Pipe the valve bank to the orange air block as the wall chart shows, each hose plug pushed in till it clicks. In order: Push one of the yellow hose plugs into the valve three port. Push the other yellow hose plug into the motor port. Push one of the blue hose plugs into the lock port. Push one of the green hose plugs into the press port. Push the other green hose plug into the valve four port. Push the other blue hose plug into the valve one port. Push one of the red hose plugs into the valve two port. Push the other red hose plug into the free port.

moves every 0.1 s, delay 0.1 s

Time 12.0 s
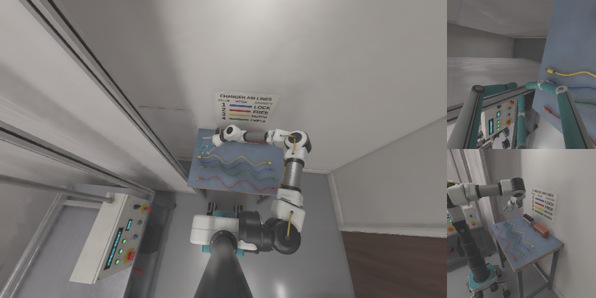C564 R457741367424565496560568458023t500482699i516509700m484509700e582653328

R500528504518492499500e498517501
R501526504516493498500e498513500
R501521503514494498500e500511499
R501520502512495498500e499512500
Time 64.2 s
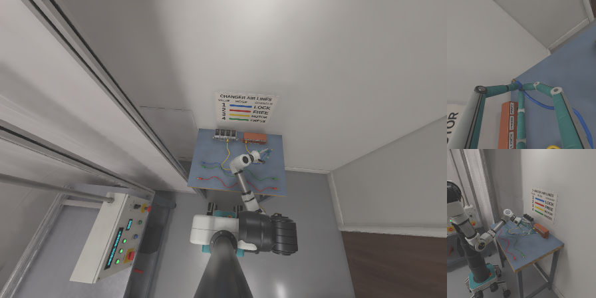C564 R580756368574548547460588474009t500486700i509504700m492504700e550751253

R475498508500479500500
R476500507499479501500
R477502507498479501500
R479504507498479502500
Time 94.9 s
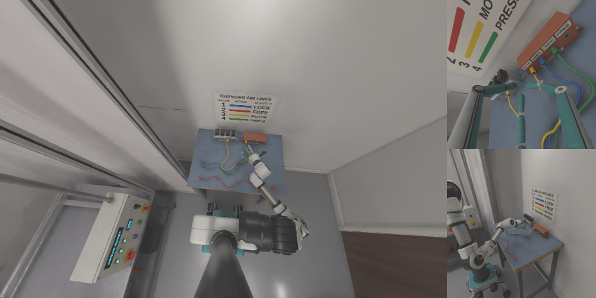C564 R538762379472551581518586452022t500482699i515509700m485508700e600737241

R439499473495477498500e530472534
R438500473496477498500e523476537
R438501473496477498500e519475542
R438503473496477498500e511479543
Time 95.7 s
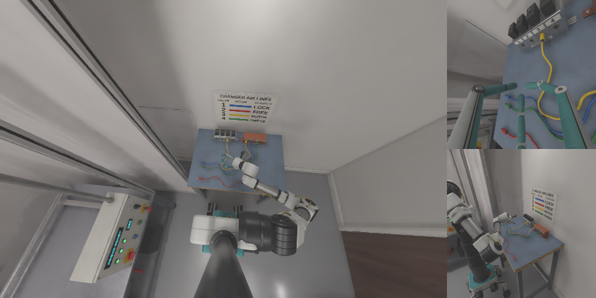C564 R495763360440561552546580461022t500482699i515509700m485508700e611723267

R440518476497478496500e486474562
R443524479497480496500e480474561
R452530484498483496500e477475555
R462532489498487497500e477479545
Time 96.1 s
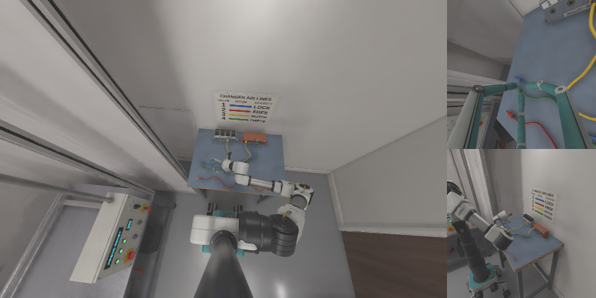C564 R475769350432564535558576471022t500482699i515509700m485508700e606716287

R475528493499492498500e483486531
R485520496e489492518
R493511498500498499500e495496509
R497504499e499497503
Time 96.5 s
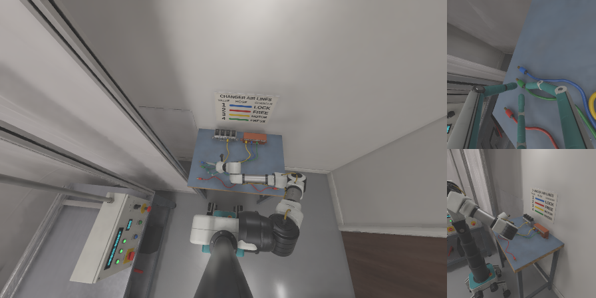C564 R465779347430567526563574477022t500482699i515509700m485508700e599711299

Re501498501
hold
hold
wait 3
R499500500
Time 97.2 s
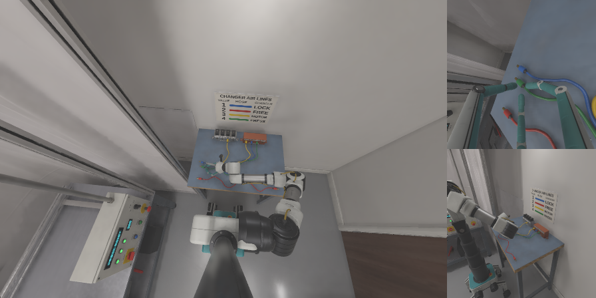C564 R464780347430567525563574478022t500482699i515509700m485508700e598711300

hold
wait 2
R496500500t500503500i497498500m503499500
R494502500t500505499i494496498m506497498
R491505501t500517494i479488491m521488491
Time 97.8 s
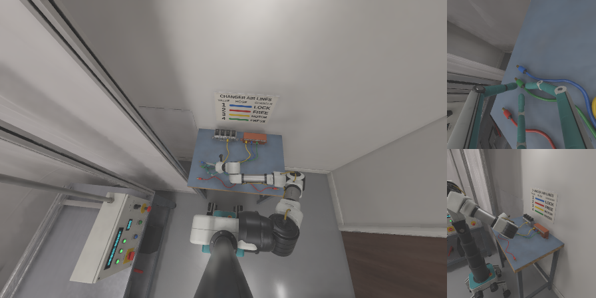C564 R464781347430567525563574478019t500484699i513508700m486508700e598711300

R490508501t500503499i495497499m504497499
R490510502t500511496i487493495m513492495
R491510501500500501500t500494503i507505504m493505504
R494508501i507505503
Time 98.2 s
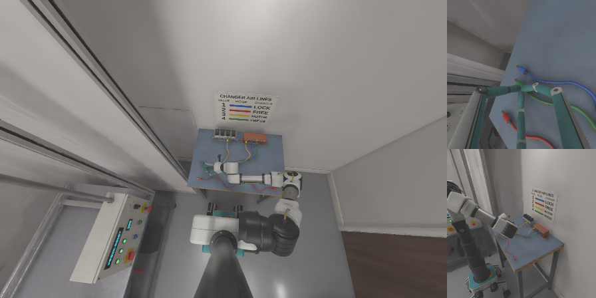C564 R461783348430567525563574478000t500493697i504502697m495502697e595713301

R497505500
R498503500
hold
hold
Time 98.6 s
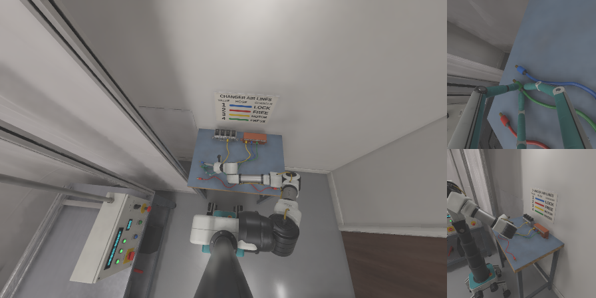C564 R460786348430567525563575478014t500487699i511507700m488507700e594714300

hold
R499499499i496498500m504498500
Rm508495499
Rm507496499
Ri497498499
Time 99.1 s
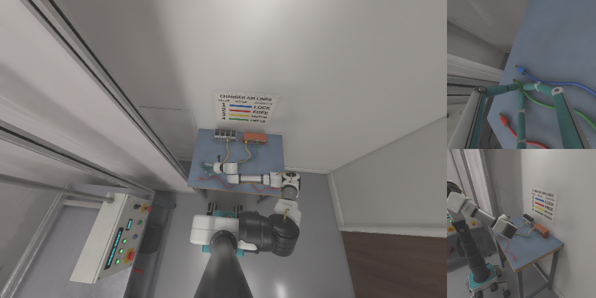C564 R460786348430567525563575478010t500487699i510505700m492504700e594714300

Ri494498498m505499498
Ri491498498
Ri489497497
Ri487497497m506500498
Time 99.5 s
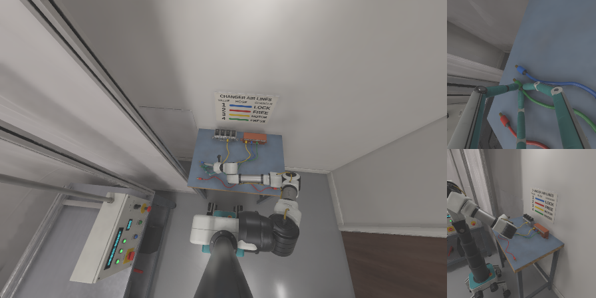C564 R460786348430567525563575478009t500486700i509504700m491504700e594714300

Ri487497496m508501497
hold
hold
R499496499
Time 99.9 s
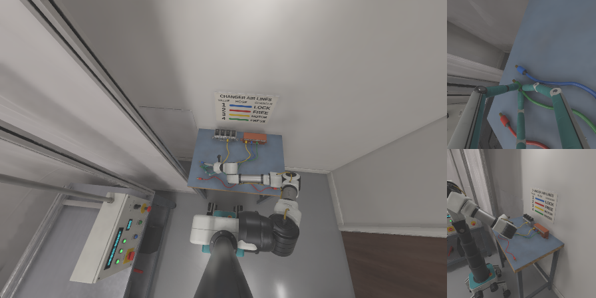C564 R460786348430566525563575478009t500486700i507505700m490504700e594714300

R499492499
R499486500
R499481501
R499476502
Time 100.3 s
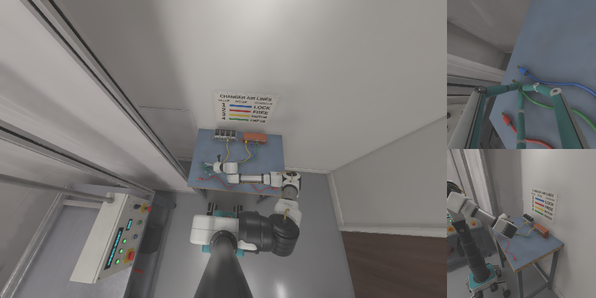C564 R460783348430566525563575478009t500486700i507505700m490504700e594713301

R499473503
R500475504
R500479503
R499487502
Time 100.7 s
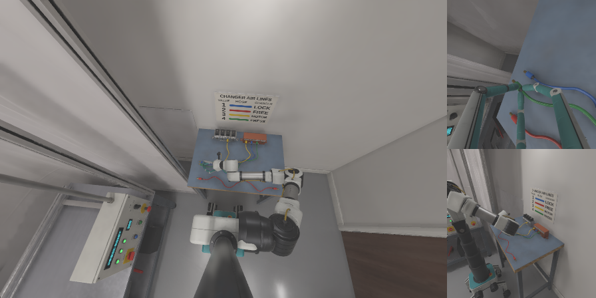C564 R460775349430567525563575478009t500486700i507505700m490504700e596709304

hold
hold
hold
hold
R501496504501502501500
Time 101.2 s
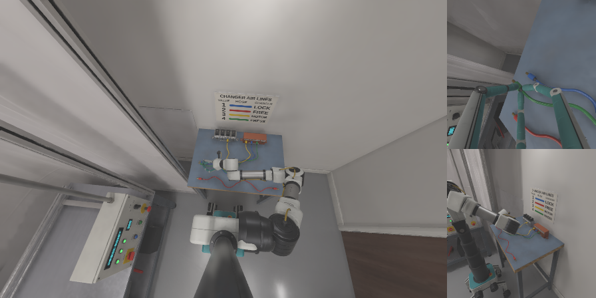C564 R460773350430566525563575478009t500486700i507505700m490504700e596707305

R504492510501504503500
R509485520503508506500
R513479527504511509500e513517475
R517476532505514511500e513523468
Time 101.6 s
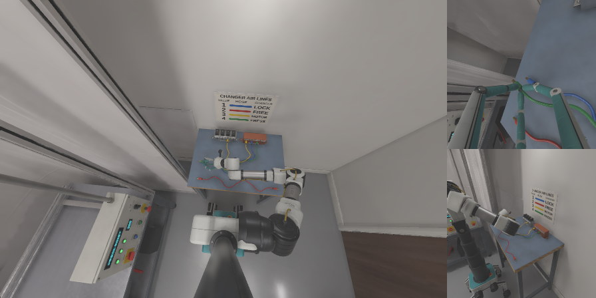C564 R462769354428563530558578476009t500486700i507505700m490504700e598708303

R520476532506516511500e511526465
R523478530506517509500e508526465
R525480528506518508500
R527482525506519507500
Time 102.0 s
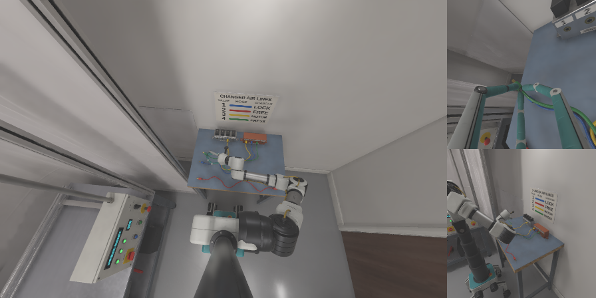C564 R469761366429553546544585471009t500486700i507505700m490504700e601715293

R529485521505520506500
R531488517504520504500
R532490514503520503500
R533493510503520501500
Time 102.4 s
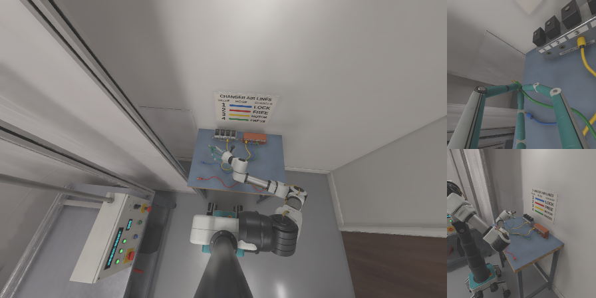C564 R479756375437546563532589467009t500486700i506505700m490504700e601724282

R534496507502521500500
R533498505501521499500
R532500505499521499500
R530503505498521499500e487516482
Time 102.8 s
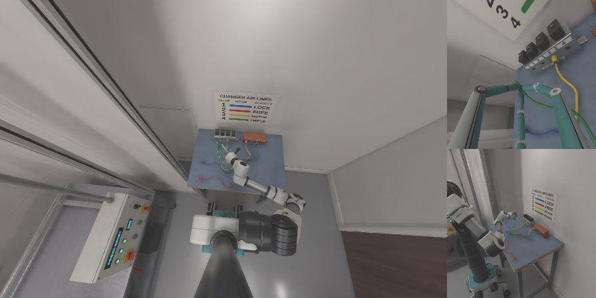C564 R492755379454545577523589462009t500486700i506505700m490504700e599730273

R528505505497520499500e485515486
R525507505496520498500e483514490
R523509505494519498500e481512497
R520511506493519497500
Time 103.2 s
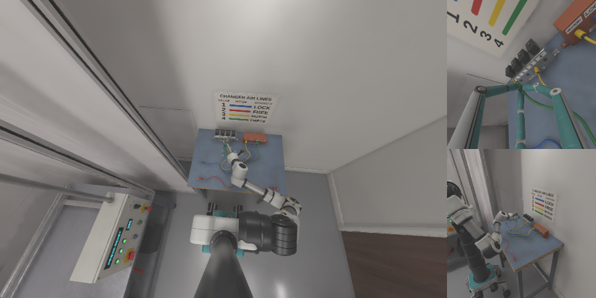C564 R503757381473548583515588454009t500486700i506505700m490504700e595735268

R517514506491518498500
R514516506490518498500
R512518508489518498500
R511524511489517499500
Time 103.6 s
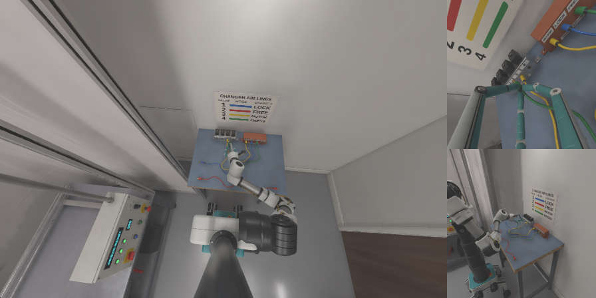C564 R511763384491557582506582443009t500486700i506505700m490504700e587739269

R510527515489516499500
R510528519491513500500
R508526520493510500500
R505521517
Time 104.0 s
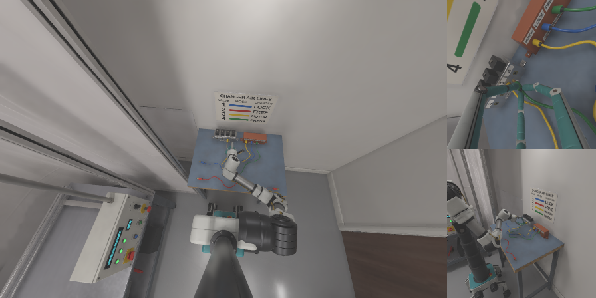C564 R516772388505566575496575434009t500486700i506505700m490504700e578741274

R502514512
hold
hold
R499500500
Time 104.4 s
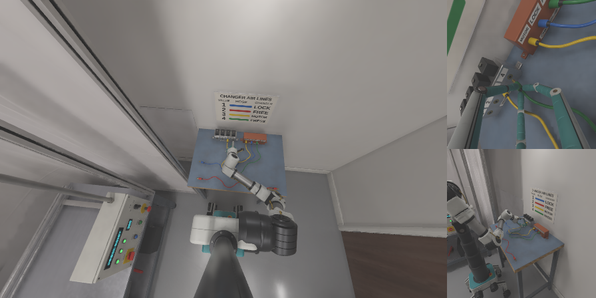C564 R517777392507568573493573432009t500486700i506505700m490504700e575740277

hold
hold
hold
R500499501501500499500
R500500502503500499500
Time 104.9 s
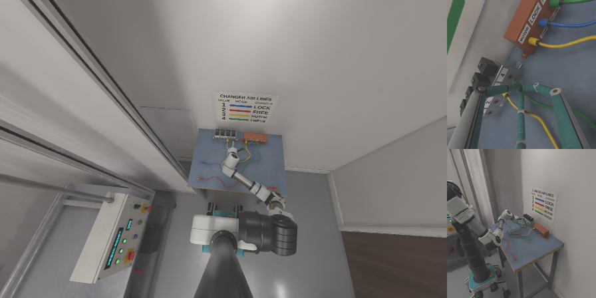C564 R517778392507568573493573432009t500486700i506505700m490504700e575740277

R501500504503499499500
R501500505503499500500
R500499506
R500499506
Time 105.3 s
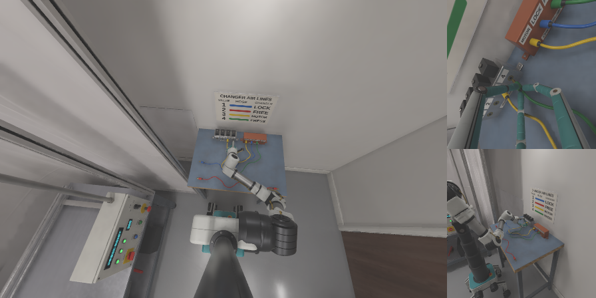C564 R518778394507566575494575434009t500486700i506505700m490504700e575740276

R499499505
R499499504
R499499504
R500499503501500500500
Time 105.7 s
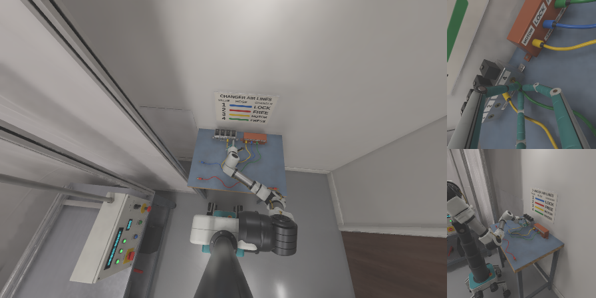C564 R518778396507565575494576435009t500486700i506505700m490504700e575740277

R500499502504500499500
R499500500508500499500
R499501499512500499500
R499502498514500499500
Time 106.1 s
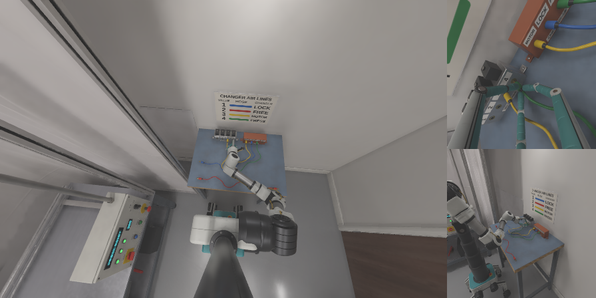C564 R518778397507563577495578437010t500486700i506505700m489505700e575740277

R499502499515501499500
R499503499516501498500
R499503500516500498500
R499503500516500498500
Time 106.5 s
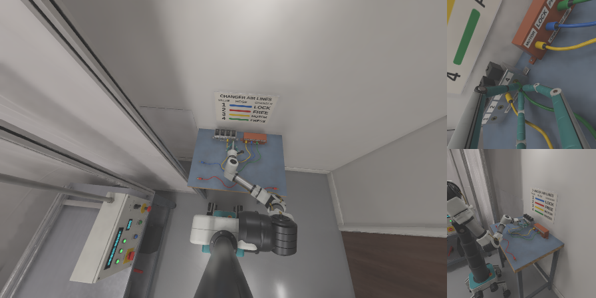C564 R518778397509550586495587451010t500486700i506506700m489505700e575742272

R499502501514500499500i503497499m506498500
R499502502512500499500i504495498m509497499
R499500505508500499500i504494498m511496499
R500499508i499496498m511495498
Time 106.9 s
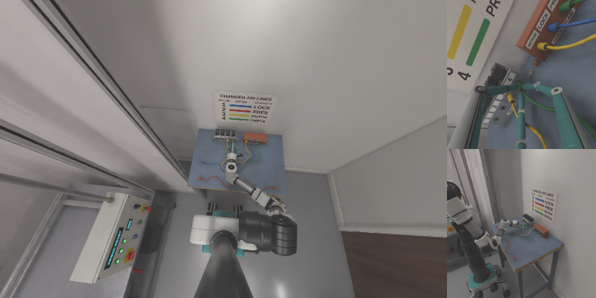C564 R518778398510535593497594465010t500486700i511504700m492505700e575743269

R502498511502500500500i493498499m508495498
R503497514i486500499m504496498
R504497517
R503497517
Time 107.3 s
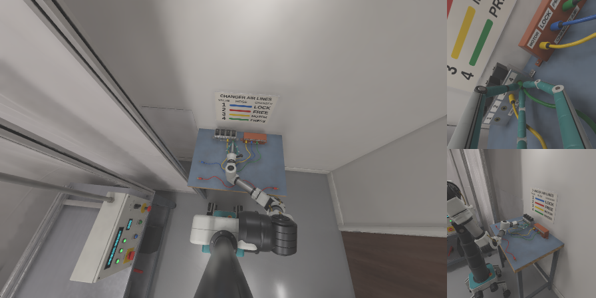C564 R518778400509531594497595469010t500486700i513503700m495504699e575743271

R503496517i494501499m499500500
R503496517i492500499m501499500
R502497515i491499498m503498499
R502498515i490496499m505495500
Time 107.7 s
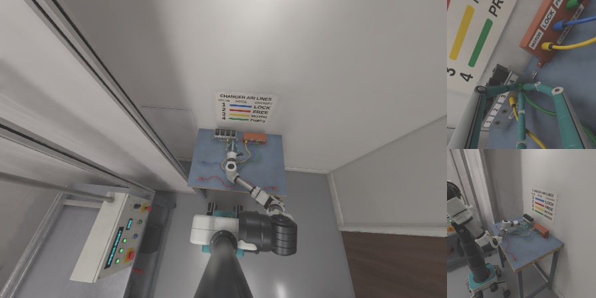C564 R518778403509532594497595468012t500486700i509506699m490506699e574743273

Ri489494499m508493500
Ri488491499m511490500
hold
R502498514
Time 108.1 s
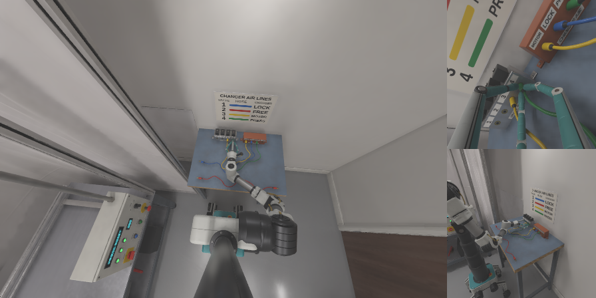C564 R518778403509532594497595468011t500486700i509506700m490506700e574743274

R502498508
R501499500
R501499496
R500499493
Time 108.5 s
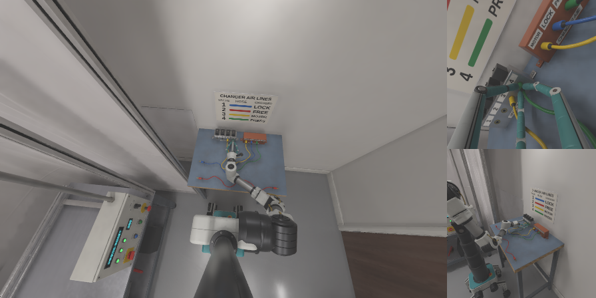C564 R518778402509532594497595468010t500486700i509503701m490504702e574743272

R499498494i499503497m504503496
Ri502508497m503508496
Ri505512497m503512496
Ri502509497m506509496
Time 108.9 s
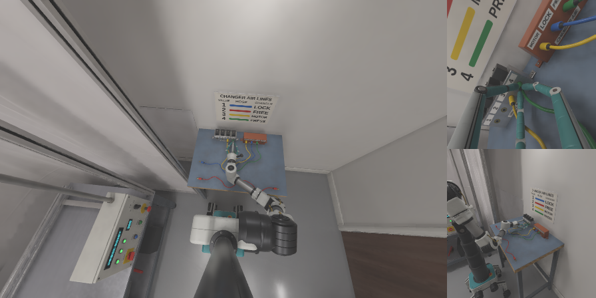C564 R518778399509531595497595469010t500486700i508505699m490505700e575743269

Ri500499500m505502498
Ri497493501m502494501
Ri497493502m500492502
Ri498496501
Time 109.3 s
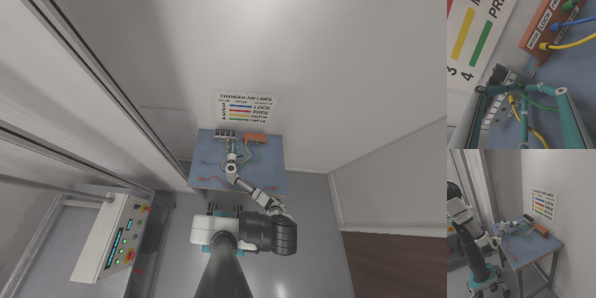C564 R518778399509531595497595469014t500486700i510509698m493511698e575744269

R500498500m500495501
R500498500
Ri500499500
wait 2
Rt500496500i507504500m493500499
hold
